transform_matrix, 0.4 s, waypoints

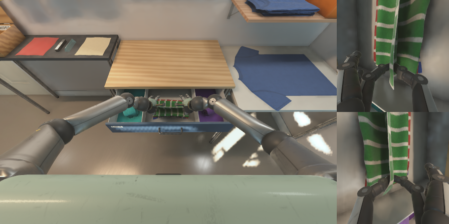R 621 -105 730, 49 21 -85, 86 1 50, 0, tips 0 -7 142, 23 78 145, 0 5 144, -23 87 141. L 621 88 724, 48 -21 -85, -87 0 -50, 0, tips 0 6 141, 23 -78 145, 0 -5 145, -23 -78 145. Base. Head 0 57. Camera 125 0 1450, 54 0 -84, 0 -100 0
right matrix: -0.114 0.865 0.489 0.621 0.978 0.011 0.207 -0.105 0.174 0.502 -0.847 0.730; gripper: 0.000; thumb: 0.000 -0.007 0.142; index: 0.023 0.078 0.145; middle: 0.000 0.005 0.144; ring: -0.023 0.087 0.141
left matrix: -0.100 -0.869 0.485 0.621 -0.978 -0.004 -0.209 0.088 0.183 -0.495 -0.849 0.724; gripper: 0.000; thumb: 0.000 0.006 0.141; index: 0.023 -0.078 0.145; middle: 0.000 -0.005 0.145; ring: -0.023 -0.078 0.145
base: 0.000 0.000 0.000
head: 0.001 1.002

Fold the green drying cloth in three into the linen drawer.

right matrix: -0.109 0.878 0.466 0.616 0.978 0.012 0.207 -0.105 0.176 0.478 -0.860 0.728; thumb: 0.000 0.015 0.128; middle: 0.000 -0.029 0.119; ring: -0.023 0.089 0.141
left matrix: -0.095 -0.882 0.462 0.617 -0.978 -0.004 -0.209 0.087 0.186 -0.472 -0.862 0.722; thumb: 0.000 -0.017 0.127; middle: 0.000 0.031 0.117
head: 0.001 1.000
